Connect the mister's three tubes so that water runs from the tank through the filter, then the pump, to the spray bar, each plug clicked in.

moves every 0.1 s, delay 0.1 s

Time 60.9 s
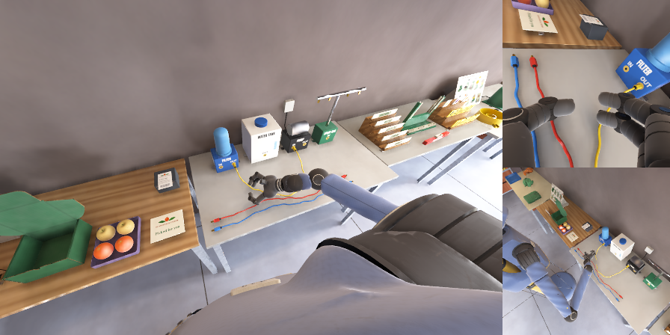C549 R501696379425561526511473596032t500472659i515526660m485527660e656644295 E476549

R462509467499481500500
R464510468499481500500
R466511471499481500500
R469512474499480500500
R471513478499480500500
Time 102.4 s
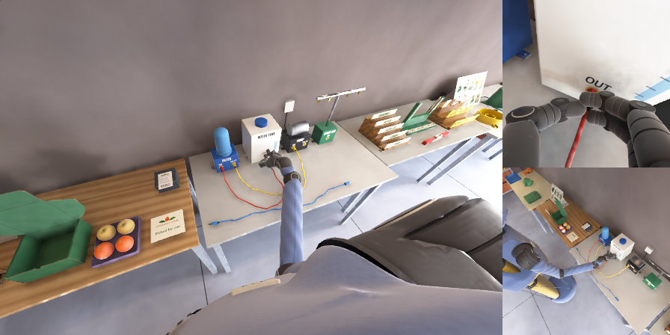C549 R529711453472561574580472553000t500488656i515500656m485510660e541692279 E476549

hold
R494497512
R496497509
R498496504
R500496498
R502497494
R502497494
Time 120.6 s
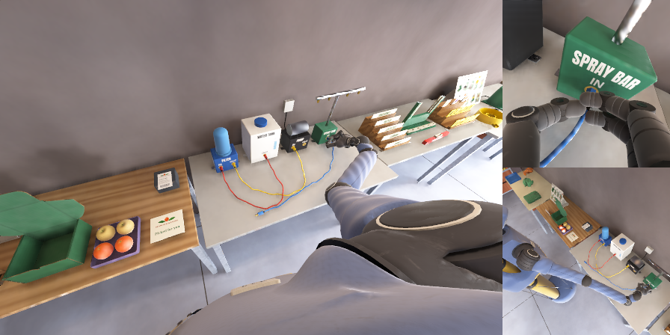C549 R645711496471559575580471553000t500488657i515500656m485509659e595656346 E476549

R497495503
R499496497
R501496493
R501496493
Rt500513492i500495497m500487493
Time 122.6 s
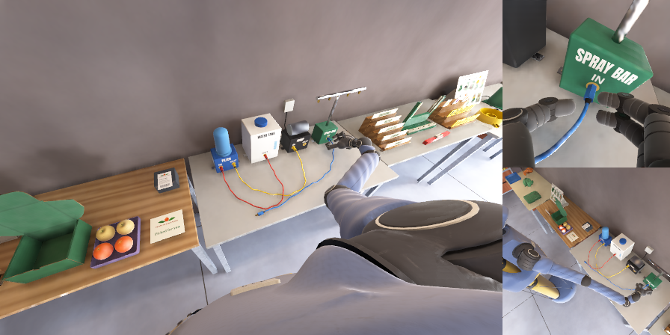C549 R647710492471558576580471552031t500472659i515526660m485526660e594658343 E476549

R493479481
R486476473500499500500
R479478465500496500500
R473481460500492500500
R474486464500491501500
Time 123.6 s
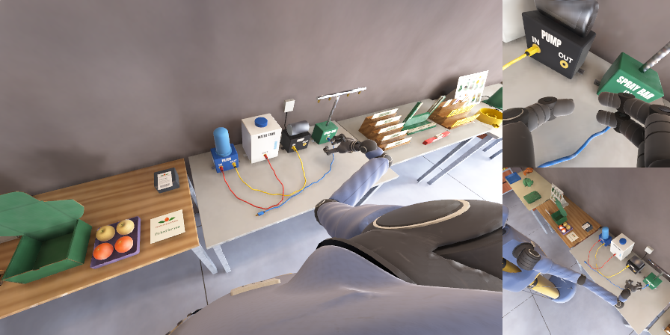C549 R630696466463559571572470562033t500472659i515527660m485526660e585669332 E476549

R475493471500492501500e545511452
R470494467501491501500e542507453
R466494463501489502500e542504452
R463495459500488502500e544500452
R463495458500488501500e546495453
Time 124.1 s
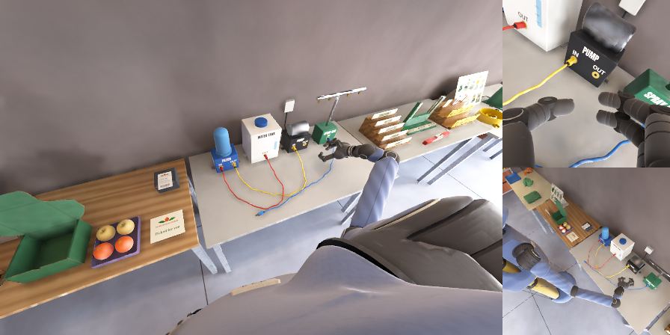C549 R615693449453560565563471572033t500472659i515527660m485526660e605675306 E476549

R462496458500487501500e547490454
R462497459500487502500e549485457
R462499459500487502500e549480461
R462499459500487502500e550474464
R461499459500486502500e551469470
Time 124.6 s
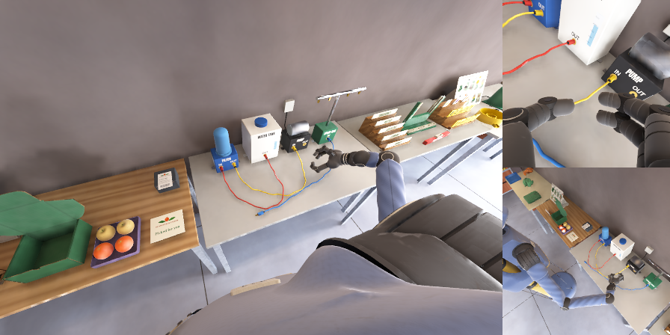C549 R595692428441561553546471584033t500472659i515527660m485526660e629670282 E476549

R461500459500486501500e551464476
R461501460500486501500e538471482
R462502460500486502500e519485489
R461503460500485501500e518485493
R461503460500485501500e521480498
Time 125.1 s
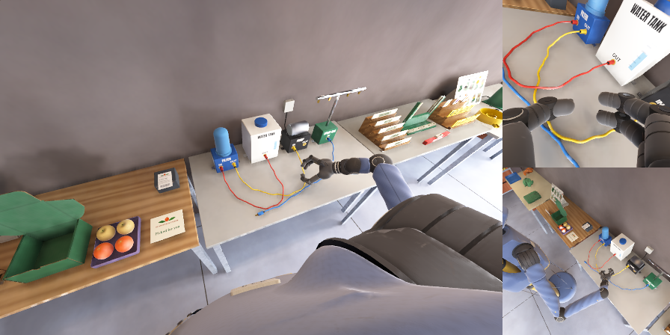C549 R575693408430560538526472592033t500472659i515527660m485526660e649657270 E476549

R461504461499484501500
R461506461499484501500e516482507
R461506462500483501500e518479513
R461507462499482500500e512485517
R461508463499482500500
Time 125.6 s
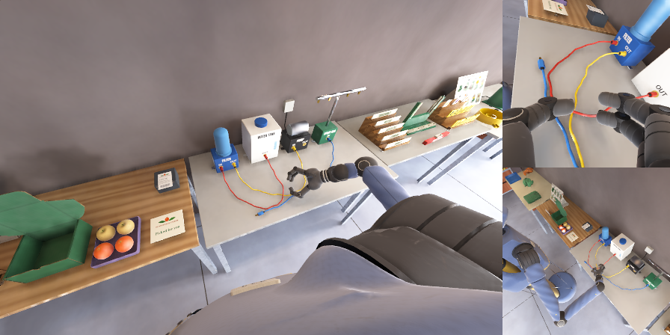C549 R554697387422561516499472596033t500472659i515527660m485526660e658647271 E476549

R461509464499481500500e507486529
R463510466499480501500e509481537
R466511469499479500500e505483542
R469513473499480500500e501483547
R472514477499480500500e497484550
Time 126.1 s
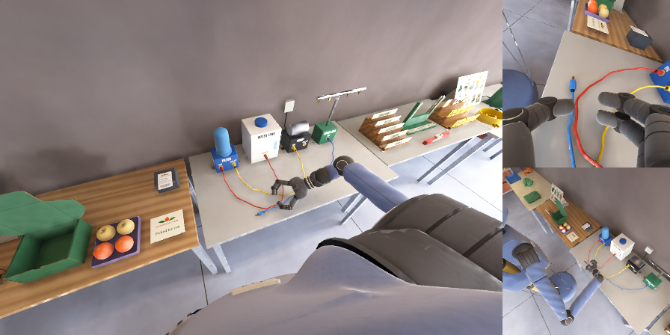C549 R536702371421561491469473591033t500472659i515527660m485526660e660641286 E476549

R479513482499482500500e495485548
R484511487499485500500e492491540
R489510492500490500500
R491510493500494500500
R494507495
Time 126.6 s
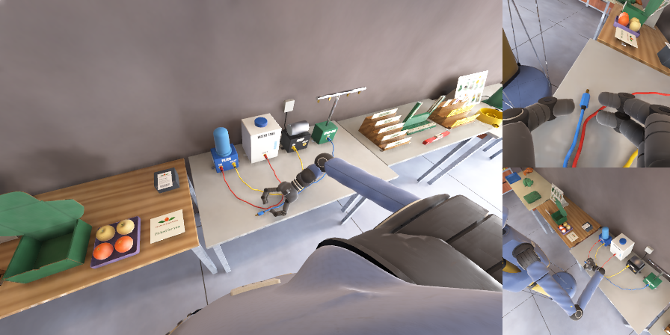C549 R525709361427561468444474579033t500472659i515527660m485526660e657637306 E476549

hold
hold
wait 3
R500500499
hold
hold
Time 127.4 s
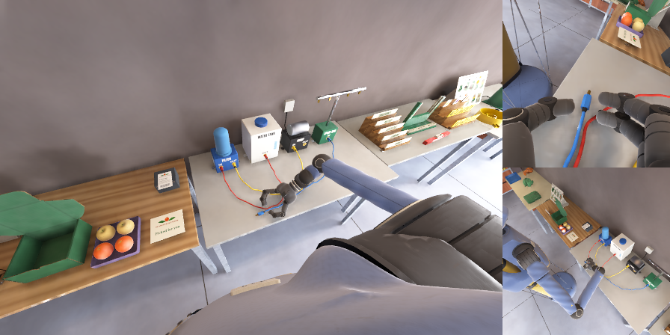C549 R525711361427561467443474578033t500472659i515527660m485526660e656638308 E476549

R499500499t500502500i500499500m500499500
R495502498t500502499i500499499m500499499e499498503
R491504497t500506497i500495498m500495498e499496506
R489507497t500501500i500499500m500499500e500495509
R489509497t500504499i500496499m500496499e497500506
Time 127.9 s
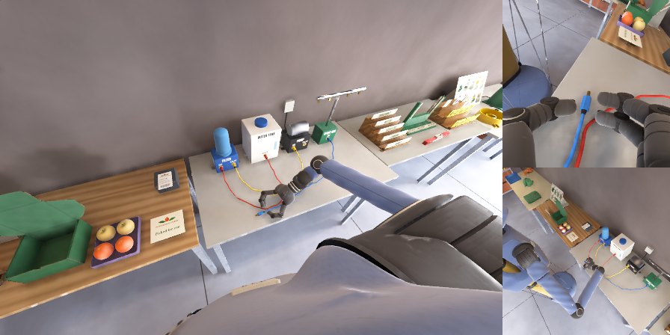C549 R522713360428561467443475578026t500475657i515524659m485524659e655638309 E476549

R490511497t500501501i500498501m500498501
R492512496500501499500t500502499i500498499m500497499
R494510497t500506497i500494498m500494498
R496507498t500501500i500499500m500499500
R498505499t500502500i500497500m500498500
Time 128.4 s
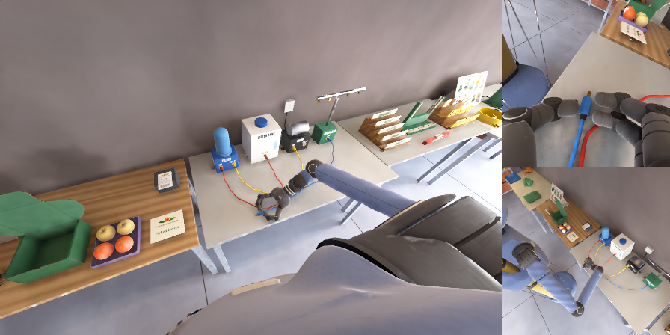C549 R518719359428561467444475579017t500480656i515520658m485519658e652640310 E476549

R499503499t500497503i500503502m500503502
R499501499
Ri500502501
Rt500498500
Rt500498500
Rt500504500i500496500m500496500
Ri500495500m500495500
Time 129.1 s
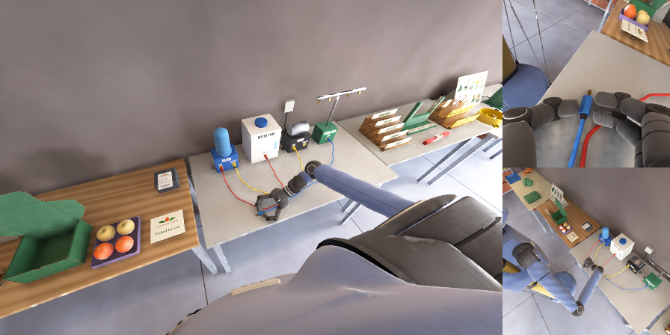C549 R518721359428561467443475579021t500478658i515521660m485521660e651641310 E476549

Ri500495500m500495500
Rt500503500i500495500m500495500
Rt500503500i500495500m500495500
Rt500503500i500495500m500494499
Rt500498500i500495500m500499499
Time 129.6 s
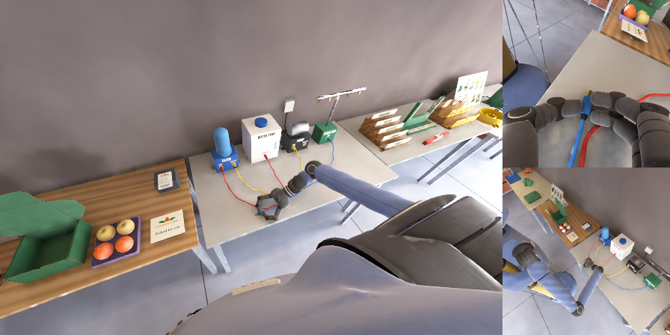C549 R518720360428561468444475579010t500483659i515514660m485517661e651641310 E476549

Rt500498500i500495500
Rt500500499i500498500m500499499
Rt500507497i500497498m500494498
Rt500513493i500493495m500489495
Rt500516491i500489493m500485493
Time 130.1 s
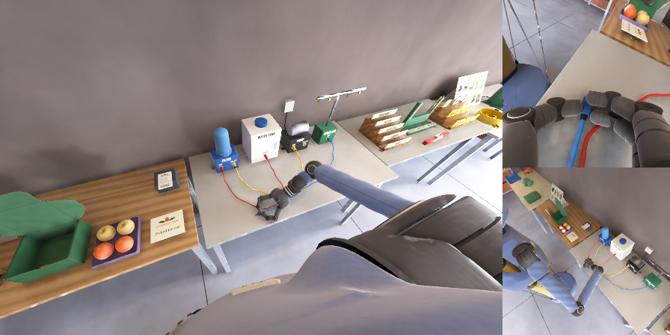C549 R518721359428561468444475579006t500484658i515509660m485517660e651641310 E476549

R500498499i500492495m500484492
R500492500t500515491i500495498m500482492
R502484502t500513492
R507475507500502500500t500510494i500500501m500484492
R514470513500505500500t500506496i500502502m500486494
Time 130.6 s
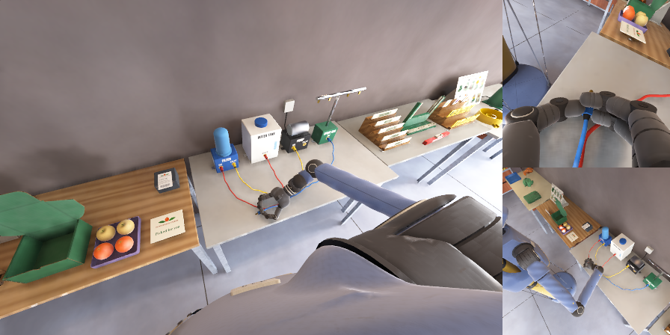C549 R518718360428561468444475579000t500487658i515500655m485518662e652640310 E476549

R522468522500509500500i500503502m500487494
R529470529500512500500t500507496i500502501
R533475534500514500500
R534480536500514500500t500509494i500499499m500486492
R534484538500515500500t500511493i500497498m500485492
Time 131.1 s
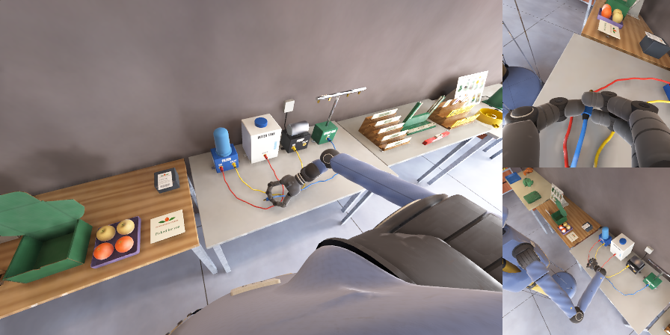C549 R531703373424562481458476587002t500486659i515503657m485518662e664628307 E476549

R535486539500515500500t500509494i500499499m500486492
R536489538500515500500t500507495i500501500m500487493
R536491539500516500500t500509494i500500501m500486492
R535493539500516500500t500511493i500498499m500484491
R535494539501516499500t500512492i500497498m500483491
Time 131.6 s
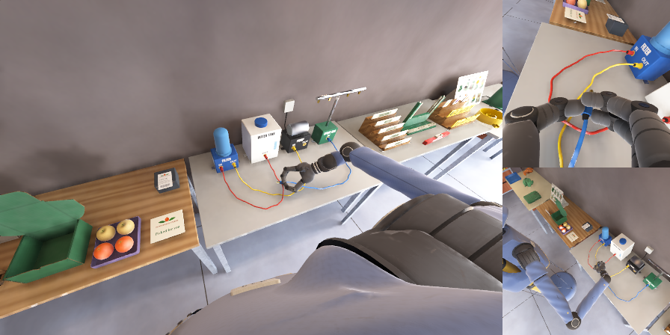C549 R550697395421562501483476596001t500486659i515502656m485518662e671620301 E476549

R534496539501517499500t500514491i500496497m500482490
R534498540500518499500t500515490i500496497m500480489
R534500540500518499500i500496498
R534500541501519499500t500516490i500495498m500479488
R534502541501519499500
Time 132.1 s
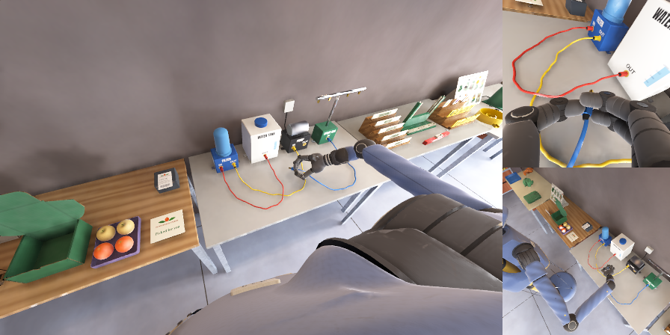C549 R569695417426563524512477597000t500487659i515500655m485518662e672621296 E476549

R533503540500520499500
R531505540500520499500
R530506539501521498500
R527507538501521498500
R525508537500521499500t500516490i500495497m500478488
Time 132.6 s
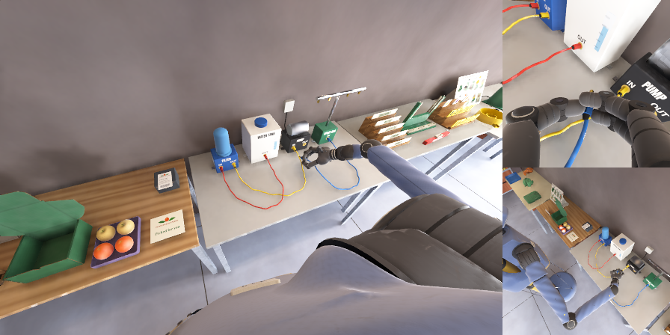C549 R587698440439564548544477587000t500487659i515499656m485518662e668628294 E476549

R522510535500521499500
R520511534501521498500
R517513532501521498500
R513513531500520499500e479521510
R507513528500515499500t500517489m500477487
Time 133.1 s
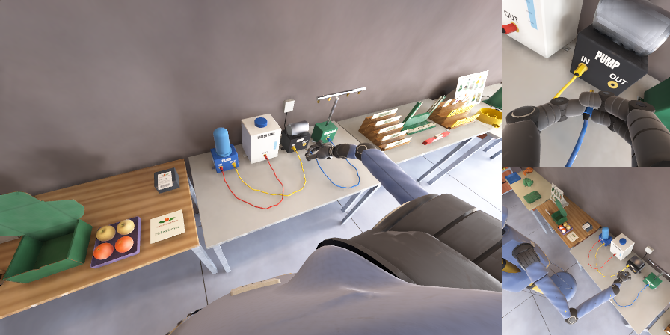C549 R599703458459564565570477568000t500487659i515499656m485518662e659639296 E476549

R503511524500510498500
R499509519
R496505514501502499500
R496501508
Rt500515490
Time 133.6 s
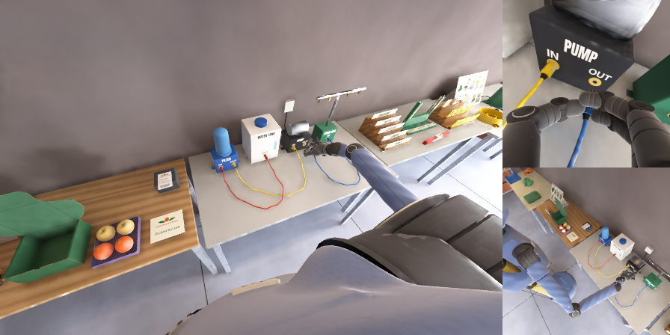C549 R603710472473565571581476553000t500487660i515499656m485518663e651645304 E476549

Rt500512493i500498499m500480489
Rt500508495i500501500m500483491
Ri500501501m500484492
Rt500508495
hold
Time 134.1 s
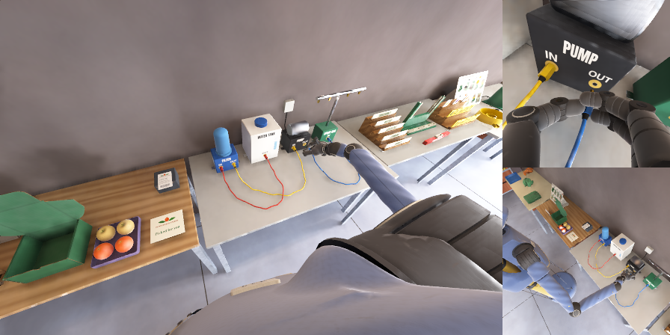C549 R602710473473565571581476553000t500487660i515500657m485518662e650645304 E476549

R499498500
R499499503
R499499505500499500500
R499498505
R498497505
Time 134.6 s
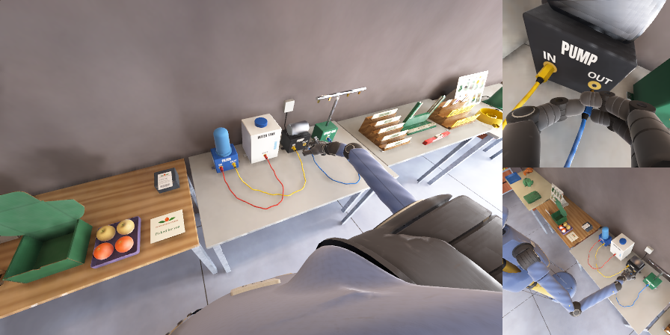C549 R602710474473565571581476553000t500486660i515501657m485517662e649646306 E476549

R498498505501500500500
R498498504
R498498503
R498498502
R498498501
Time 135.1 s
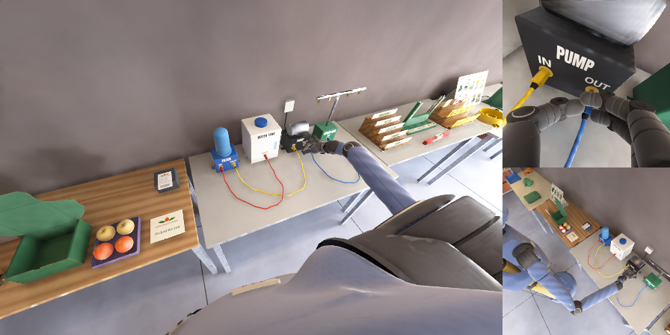C549 R601710477472564571581475553000t500486660i515501657m485517662e648646308 E476549

R499498501
R499498501
R499498501
R499497502t500511493i500498499m500484491
R498497502t500513492i500497498m500482490
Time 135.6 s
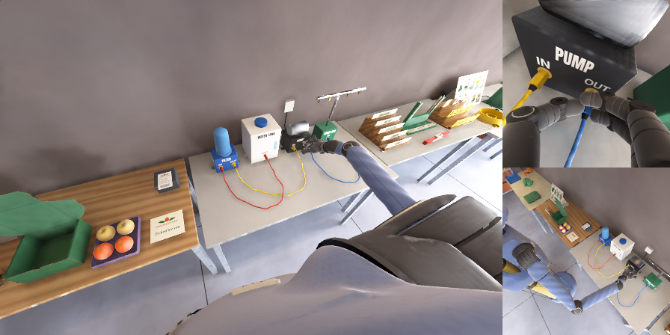C549 R601710478472564571581475553000t500486660i515501657m485517662e647646309 E476549

R498498503t500514491i500496497m500481490
R498498503t500516489i500496496m500480489
Rt500517488i500495496m500479488
Rt500518488i500494496m500478488
hold
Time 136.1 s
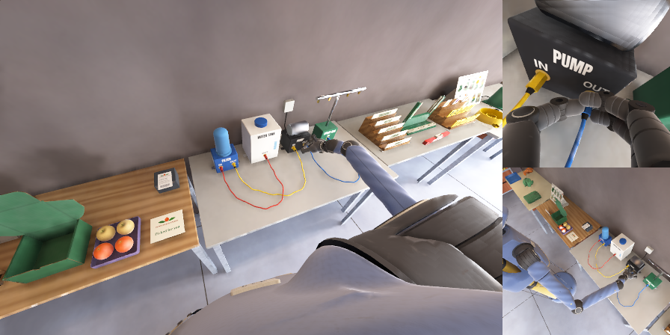C549 R600710480473564571581475553000t500486660i515499656m485517662e646646310 E476549

hold
R499498499t500509494i500498498m500488494
R500498498t500499500i500500499m500499500
Rt500498500i500502500m500501500
R500498497t500497500i500503500m500503500
R501498496t500496500i500504500m500505500
